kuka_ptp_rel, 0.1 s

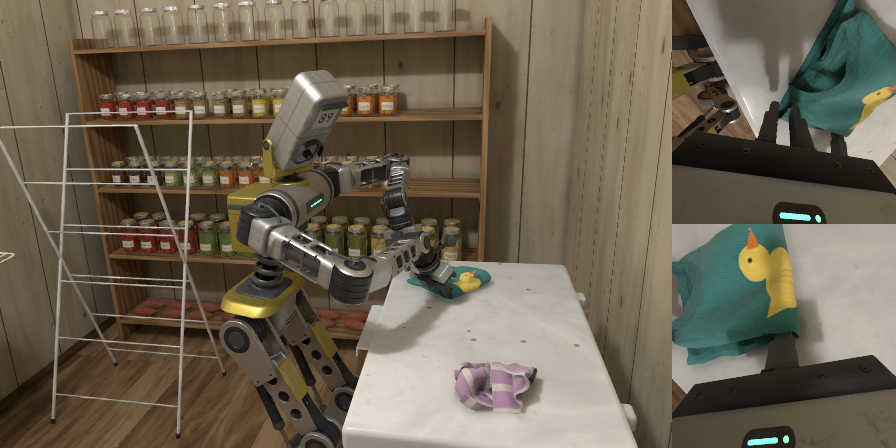R joints 74 22 -87 101 -119 58 -155, 462 65 868, 31 49 -82, 85 -53 0, 0. L joints 93 61 -101 140 -109 73 157, 335 167 891, 26 -14 -96, 93 -24 28, 16. Torso joints 367. Base. Camera 724 -1401 1535, -35 89 -30, 93 36 -4

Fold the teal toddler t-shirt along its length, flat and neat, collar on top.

L: PTP_REL {A1 0.46, A2 0.68, A3 0.22, A4 0.13, A5 1.92, A6 0.60, A7 -1.89}
L: GRIP(21.8)
